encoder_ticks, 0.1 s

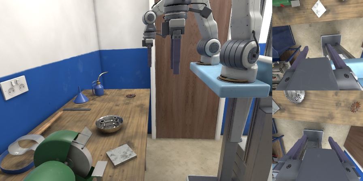R joints -16 12 114 0 54 16, 627 -89 1220, 0 0 -100, 0 -100 0, 80. L joints 31 -1 118 0 63 -31, 539 342 1278, 0 0 -100, 0 -100 0, 68. Torso joints 893. Camera 602 857 1379, 11 -94 -32, -99 -10 -5
1872,2187,3344,2048,2661,2224,80,2401,2033,3396,2047,2764,1696,68,893

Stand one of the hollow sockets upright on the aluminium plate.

1872,2187,3344,2048,2662,2224,80,2294,2109,3391,2052,2681,1799,63,893
